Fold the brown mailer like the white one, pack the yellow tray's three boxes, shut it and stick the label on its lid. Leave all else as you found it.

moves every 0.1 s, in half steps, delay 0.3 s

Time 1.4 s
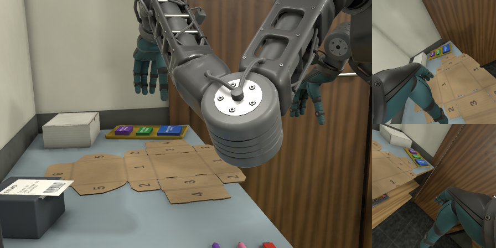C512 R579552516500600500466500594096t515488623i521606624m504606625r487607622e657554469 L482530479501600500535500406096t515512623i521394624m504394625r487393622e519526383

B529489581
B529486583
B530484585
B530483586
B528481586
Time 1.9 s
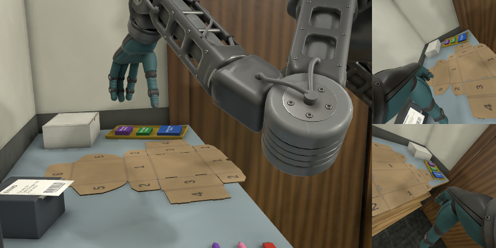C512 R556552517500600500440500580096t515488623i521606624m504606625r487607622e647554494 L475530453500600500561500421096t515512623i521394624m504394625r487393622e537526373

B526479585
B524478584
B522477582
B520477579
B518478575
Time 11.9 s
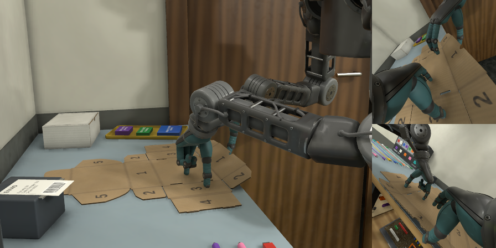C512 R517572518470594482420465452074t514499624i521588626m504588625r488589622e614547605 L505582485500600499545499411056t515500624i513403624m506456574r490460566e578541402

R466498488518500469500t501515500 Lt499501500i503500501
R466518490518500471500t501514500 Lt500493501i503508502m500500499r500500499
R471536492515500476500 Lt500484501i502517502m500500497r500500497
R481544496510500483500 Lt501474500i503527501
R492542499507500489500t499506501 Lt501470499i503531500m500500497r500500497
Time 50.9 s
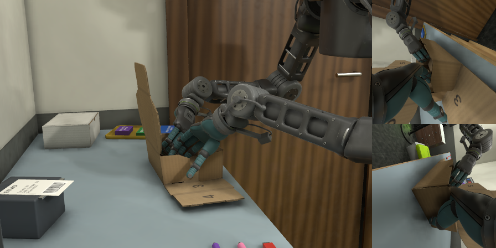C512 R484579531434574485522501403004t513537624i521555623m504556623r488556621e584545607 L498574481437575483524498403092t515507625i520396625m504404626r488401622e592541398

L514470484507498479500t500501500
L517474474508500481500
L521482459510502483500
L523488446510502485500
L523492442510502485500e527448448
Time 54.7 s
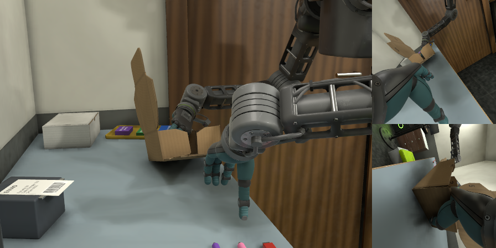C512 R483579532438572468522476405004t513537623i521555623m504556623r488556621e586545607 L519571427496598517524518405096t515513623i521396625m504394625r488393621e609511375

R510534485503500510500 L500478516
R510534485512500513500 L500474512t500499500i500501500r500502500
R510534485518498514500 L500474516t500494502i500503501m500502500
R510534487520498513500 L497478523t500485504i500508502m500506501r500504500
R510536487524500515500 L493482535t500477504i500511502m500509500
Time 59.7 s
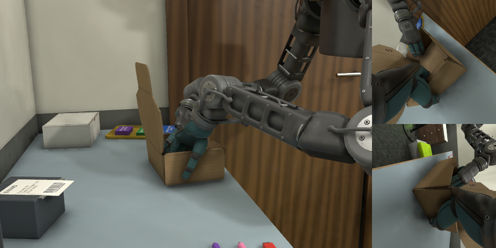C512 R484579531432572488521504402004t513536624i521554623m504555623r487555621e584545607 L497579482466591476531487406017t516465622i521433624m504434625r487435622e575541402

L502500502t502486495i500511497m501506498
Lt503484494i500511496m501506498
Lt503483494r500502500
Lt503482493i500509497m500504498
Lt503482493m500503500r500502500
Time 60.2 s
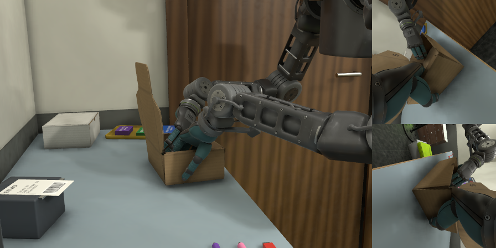C512 R484579531432572488522504402004t513536624i521554623m504555623r487555621e584545607 L498579481457589484528497404010t515462622i521438624m504438624r487438622e581538396

Lt503480492i499509498m500504499
R508532501 L505506505499500508500t503479491i499510497m500505499r500502500
R508530501 L505512505497502521500t503477490i499511496m500506498r501505498
L506516503496502527500t503476489i500512496m500507498r501506498
L504518503496502529500t504474488i500513495m500507497
L504520503496502529500m500508496
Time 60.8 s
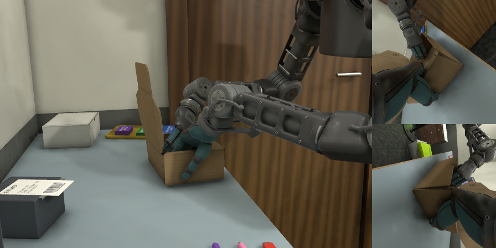C512 R484579531432572488521504402004t513536624i521554623m504555623r487555621e584545607 L498579481456588484528496404004t516460622i521441624m505441624r487440622e581538396

L504524501496502529500t504472486
L504526501495502521500t504470485i499514494m500507497r500505498
Lt503469484i498514494
Lt503468483i498515493
Lt503467483
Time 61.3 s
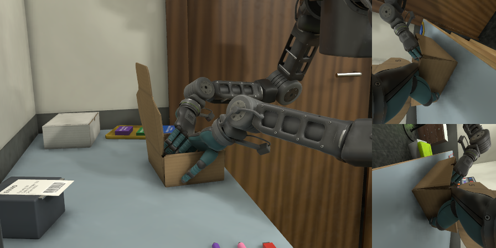C512 R484579530432572488521504402004t513536624i521554623m504555623r487555621e584545607 L498580481436575482527500404004t517462623i522443624m504443623r488442621e591539397

Lt503470485i500513494
L504524499t501486495i500506498m500503499r500502499
L504518499t500501500i499500500m500499500r500499500
R508522501 L504512499t500502500i499497500m500497500r500497500
R506510501 L504506497t500499500i499500500m500500499r501500500
R496506499 L493490493501502506500t500500499i500498500m500498500r500498500
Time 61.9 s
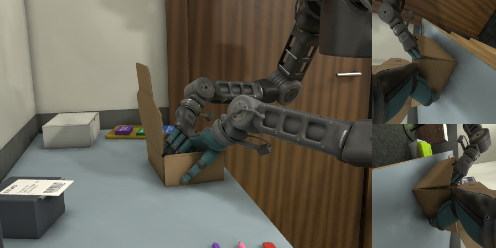C512 R484579530432572489521504402004t513536624i521554623m504555623r487555621e584545607 L498580481436575481527499404005t516463623i521444624m504443624r487443621e591540397

R477504493 L478468487503500494500t500505499i500495500m500495500r500493500
R458504489 L453440480506500483500t499521500i501478501m500481502r500480500e437474480
R444504485 L436422474508500473500t499525501i501472501m500482502r500481501e415466481
R446504485 L438418474510500468500t499519501i501482501m500482501e413464485
R448504487t506534482i499484493m501493497r501495498 L452420476512498466500r500491500
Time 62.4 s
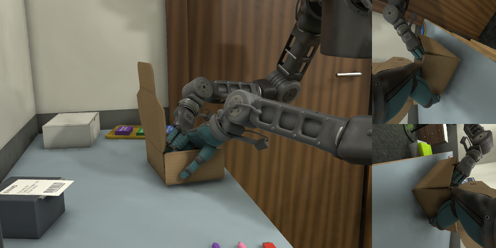C512 R481579530432572487523504403004t513537623i521555623m504556623r487556621e582545607 L495576480439577483527500404015t517468623i520438624m504438623r487437621e587538395

R448504487 L471434482514490470500
R448504487 L484448486517478478500
R462512491 L496460488518472481500r500498500
R483520496t504531485i496487494m500494497 L504464487518470483500
R494524499500500502500t501515495i498495498m500497499r500498499 L506464487518470483500
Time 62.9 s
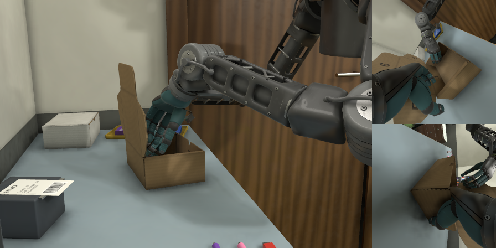C512 R467579526432571485524503403004t514537624i524554623m505556624r488557622e571544600 L483557474463592489532502405060t515491624i521416625m504416625r488416622e568530392

Rt500499500i500501500m500501500r500501500 L506462485516470484500
Rt501498500i502503501m500503501r500503500 L504462485516470482500
Rt501496500i502505501m500505501r500505500 L504462485516468482500
Rt501487500i502517503m500514501r500513500 L504462487518470483500
Rt501473499i502533503m500525501r500524500 L502464488516470484500
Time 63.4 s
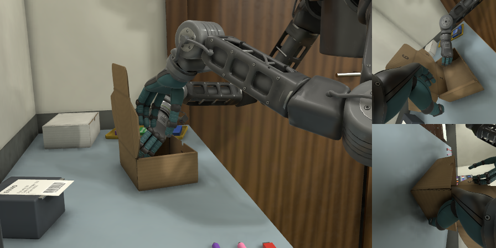C512 R464579525432571484524502403006t514534624i524554623m505557624r488557622e567543597 L485547471480598497557509418060t515491624i521416625m504416625r487415622e567530393

Rt501471498i499537502r500521500 L496470486516470482500
R500522500t500485499i495541499m499512500 L492472487516470484500
Rt499499501i496536497m499504500r500505500 L486474488514468486500
Ri496524496 L481476490509468489500
Ri500494502 L469480494503466496500
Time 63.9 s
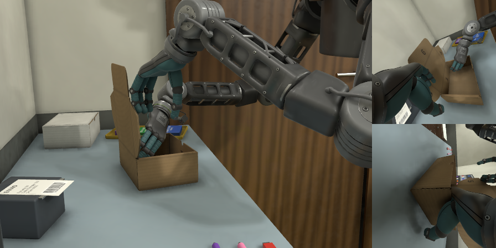C512 R464579525431571485524502403058t516506623i522576624m505582625r488582622e567543597 L485537468495600509579509439060t515491624i521416625m504416625r488415622e566531394

Rt500502500i502482504 L457486496496464501500e464504531
Ri503481504 L445492499492462501500
Rt501504500i502493502m500498500r500498500 L436498501490462501500
Rt501514499i502490501m500495499 L432502503490462503500
Rt501522497i502486501m500493499 L432502503492462503500
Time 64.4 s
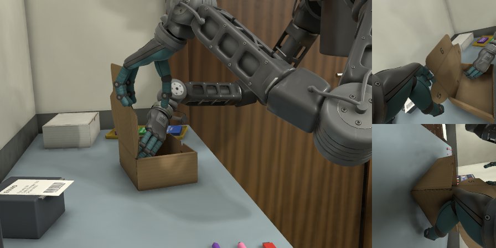C512 R464580524432572485524502403065t515509625i519594624m504584625r488585622e566543597 L477532466498599512594506467060t515491624i521416625m504416625r488415622e560532399

Rt501515498i502487500m500496499 L432502503492462503500
Ri502487500m500494500r500493500 L432502503490462501500
Rt500499500i502491499m500494500r500491500 L452502502492474501500
Rt499496501i502494500r500491500 L480500501
Rm500497500r500494500 L500502498500498502500
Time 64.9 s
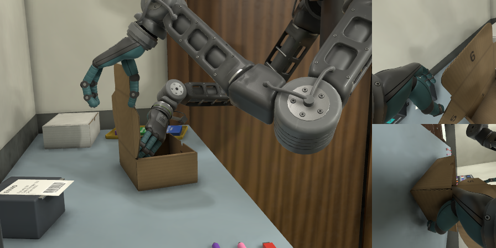C512 R464579524432571484524501403038t516528622i519585625m504578624r488583622e566543597 L459532466494600502600506501060t515491624i521416625m504416625r488415622e546531411

Rt499496501
R502500500500500500500m500499501r500498500
hold
R500502500i501497500r500498500
Rt500501500m500499500 L500500500
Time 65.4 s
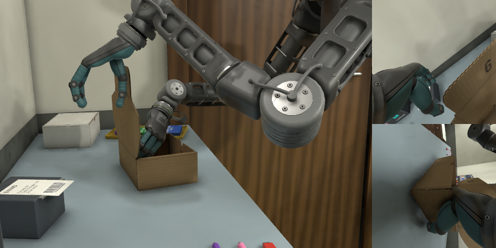C512 R464579524432571484524501403037t515524624i519581625m504571624r488572622e566543597 L454532466493600499599507509060t515491624i521416625m504416625r488415622e542530415

Ri500498500
R500500500500500500500m500499500
Rm500499500r500499500
Rt500501500i500499500m500498500
Ri500499500
Rt500500501i501500500m500501500r500501500 L502500514500498500500
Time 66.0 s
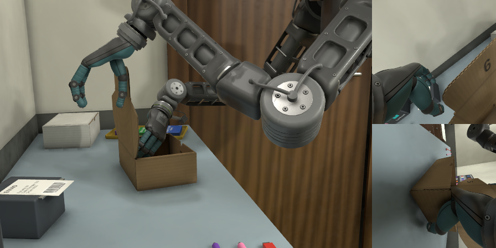C512 R464579524432572484524501403035t515524624i521577625m504570625r488569622e566543597 L454532466493600499599507509060t515491624i521416625m504416625r488415622e542530415

Rt500490502i500508501m500511501r499511501 L506500546499496504500
Rt500478501i500517501m500523501r499524501 L508500576499494506500
Rt500474500i500520500m500521501r500521501 L512500587499494508500
Rt500478498i500516498m500518499r500517499 L511502579499494508500
Rt501485498r500509498 L510510561499496510500
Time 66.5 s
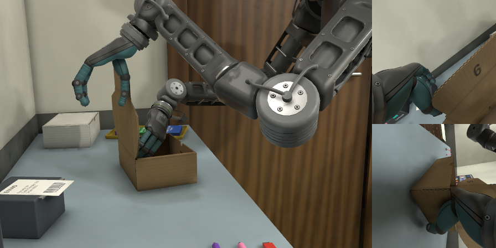C512 R464579524432572484524501403039t515521625i521578626m504572626r488572622e566543597 L455532470492600499599508510060t515491624i521416625m504416625r488415622e541530418

Rt500496499i500502500 L509514539498498514500
Rt500502500 L509516521497498521500t499500500
L509512509496498527500
Rt500503500i500499500 L509506505494500531500
L511502505494500533500
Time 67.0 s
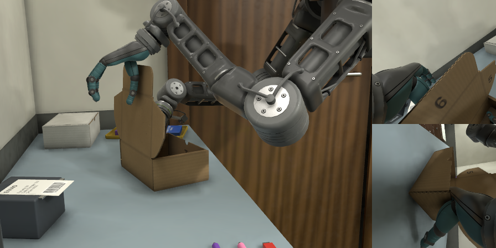C512 R464579524432572484524501403092t515492624i521600625m504598625r487598621e566543597 L457534489481598497597519514060t515491624i521416625m504416625r488415622e539533428

L511500507495500535500e525510474
Rt500499500 L515510506495500537500t500499501e527512472
L521518507495500537500
L525532507497502535500
L527544504497504535500t502501500
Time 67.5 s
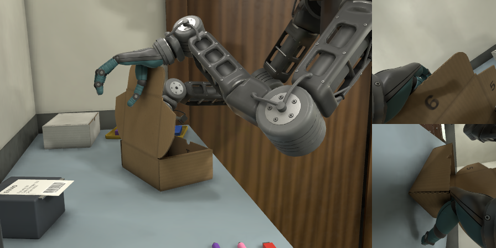C512 R464579524432572484524501403087t515496624i521598625m504598625r487598621e566543597 L458533490457590493589543514060t514491624i521416625m504416625r488415622e544536424

L524558501498504533500
L516568496500504530500t504504499
L498574486500506530500t504506499
L474574475502506532500t504506499
R506506497498500502500 L501498494498500498500i500501500m500501500r500501500e496498501
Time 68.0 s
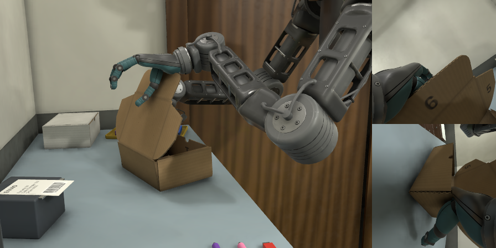C512 R463577524432572485523501403088t515495624i521598625m504598625r487598621e566543597 L466532495440579487578561512056t513487625i521416625m504416625r488415622e549539424

Lt500501500
L508464515r500501500
R500500502 Lt499498500
Lt499498500
R500500500500500500500 Lt499498500
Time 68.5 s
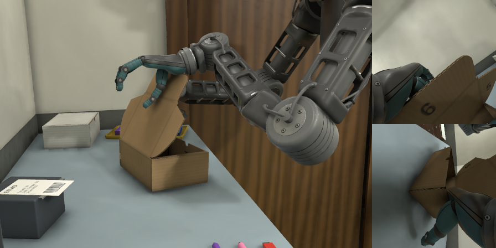C512 R463577524433572486523502403088t515495624i521598625m504598625r487598621e565543596 L468533496442580486579560512060t517492624i521416625m504417625r488416622e550541426

hold
hold
Rt500513500i500488500m500488500r500487500 L487478492500500502500
L476454483
Rt500512500i500489500m500488500r500487500 L472438469502500498500
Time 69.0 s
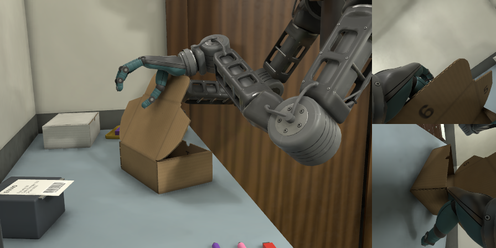C512 R464577523433572485523501403088t515495624i521598625m504598625r487598621e565543596 L468533496440579486578561511058t515490624i521417625m504417625r488416622e550540425

Rt500512500i500489500m500488500r500496500 L476440453505502489500
Rt500512500i500489500m500488500r500502500 L484446427507502479500e483474464
Rt500511500i500489500m500488500 L494462408506502471500e492474453
Rt500509500i500495500m500502500 L513490403508502467500e515484446
Rt500502500i500494500 L532520409508500467500e537496443
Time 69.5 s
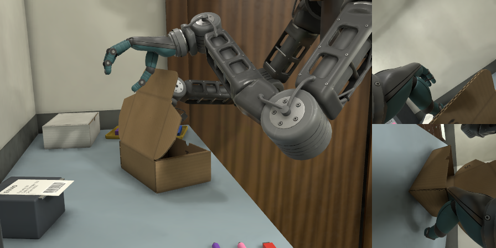C512 R464577524433572485523501403053t515513624i521581626m504580626r487584621e565543596 L462521488444582488581557512058t515490624i521417625m504417625r488416622e546537423

Rt500502500 L545538415508500467500e549500441
Ri500498499m500497499r500499500 L552544424508500467500t500501500i500499500m500499500r500499500e551504447
Rt501510498i500495499m500492499r500498500 L563544461508502469500e542510470
Rt502520494i500490497m500490498r501496500 L570544499506502471500e527514494
Rt502526491i500486496m500490498r501496500 L548528514503500479500
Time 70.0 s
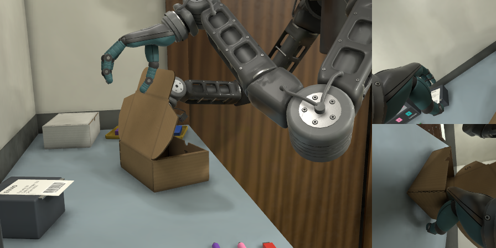C512 R464577524433572485523501403039t515522624i521571626m504580626r487587621e566543596 L470523464471595495594530515058t515490624i521417625m504417625r488416622e551534409

Rt501517494m500494499r500496500 L519510508
Rt499501501i500494499
Rt499497502r500498500
Rt501507498i499490497m500497499r500496500
Rt502512495m500496499
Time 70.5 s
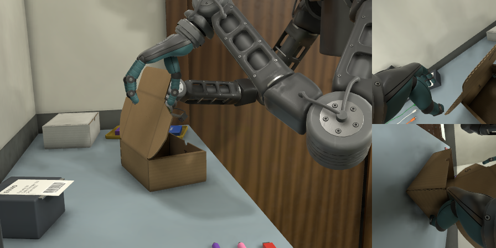C512 R463577524432572485523501403008t516541619i521562623m504567623r488582621e565543597 L482531462488599499598512515059t515490624i521416625m504416625r488415622e558536406

Rt502514495i499489497m500495500r500496500
Rm500496500r500496500
Rt502514495i500487496m500495499r500496500
Rt502515494i500486495m500495498r500496500
Rr500496500
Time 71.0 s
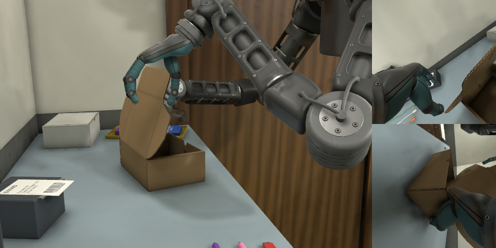C512 R464577523433572485523501403007t516541620i521560623m504564623r488578621e565543596 L482531462488599499598512515059t515490624i521416625m504416625r488415622e558536406

Rt502516493m500495498r500496500
Rr500496499 L498502502
R496500499t501510497i499490497m500497500r500498500 L495502505
Rt501509497i499491497r500498500 L495500505
hold
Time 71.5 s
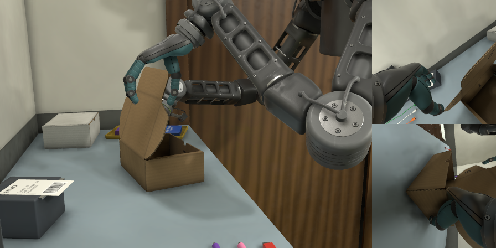C512 R464577523433572485523501403006t516540621i521559624m504563623r488571621e565543596 L482531462488599499598512515059t515490624i521416625m504416625r488415622e558536406

Rt501511496i499490497m501496499r500498500
hold
hold
R504500501 L503502504499502508500
R513500504500502500500m500496498r500498500 L505504509499502520500
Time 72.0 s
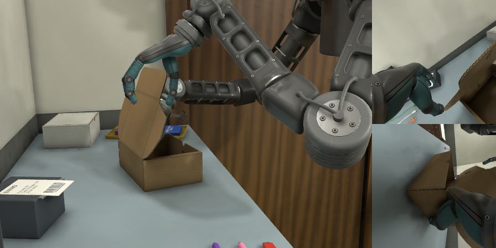C512 R463577523433572485523501403006t516540622i520559625m504562624r488568621e565543596 L481531463488599499598512515059t515490624i521416625m504416625r488415622e557536407

R521500507500504500500 L510506515498504529500
R523500509500504500500 L512506517496506531500
R517500508 L510506517496506531500
R513504506500502500500r500498500 L508508515496504531500
R511508505 L508508515496504531500
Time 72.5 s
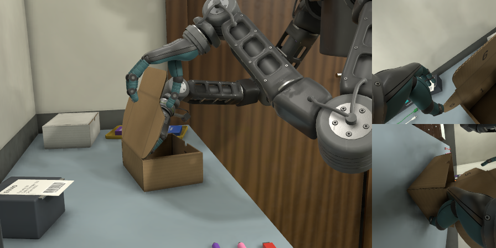C512 R466577524432572486522501402006t516539622i520559625m504561624r488566621e567543598 L482531465473596498595527512059t515490624i521416625m504416625r488415622e562537404

R506514501500502500500 L510506515496506531500
R504516499t503514495i500488496m500496499r500498500 L508506513499504522500
Rt503516494i500486495m500495498 L505504505499502510500
Rt504519492i500485494m500494498r500497499
hold
